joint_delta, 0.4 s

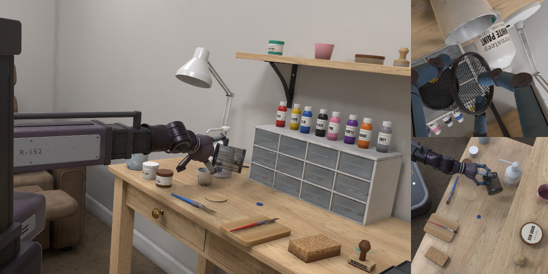R joints 47 40 40 41 -28 -76, 607 -489 867, 83 -44 -35, 51 32 80, 55, tips 0 -52 146, 5 3 137, -41 25 147. Torso joints 474. Camera -713 -530 1195, 98 6 -20, 8 -99 10

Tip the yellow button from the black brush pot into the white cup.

R488496496471505408485t500526496i500500500m521471491
